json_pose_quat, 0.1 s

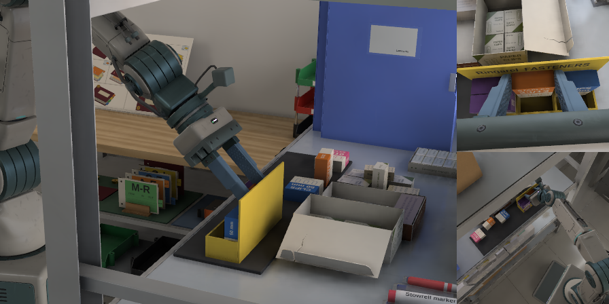R 564 -285 88, 68 -20 -70, -27 -96 0, 51. Base. Camera 663 -1321 498, -12 94 -33, 99 13 2
{"arm": {"position": [0.564, -0.285, 0.088], "rotation": [0.054, 0.914, -0.127, 0.382], "gripper": 0.051}, "base": [0.000, 0.000, 0.000]}

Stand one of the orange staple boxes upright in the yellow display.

{"arm": {"gripper": 0.066}}
